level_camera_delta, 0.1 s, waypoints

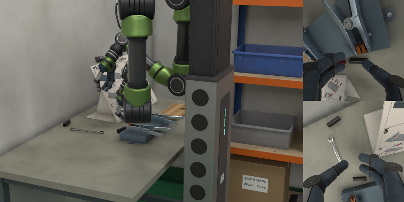R -227 562 2151, -25 97 8, 61 9 79, 19, tips 0 -19 146, 12 18 147, -12 18 146. L -99 656 2017, 9 93 37, -79 29 -54, 31, tips 0 25 145, 12 -24 146, -12 -23 146. Base. Camera 1549, 0 28 96, 100 0 0

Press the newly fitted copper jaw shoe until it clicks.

R500500500501499501499t500500500i500500500m500500500 L496492501527392452501t500500500i500500500m500500500 B500500500
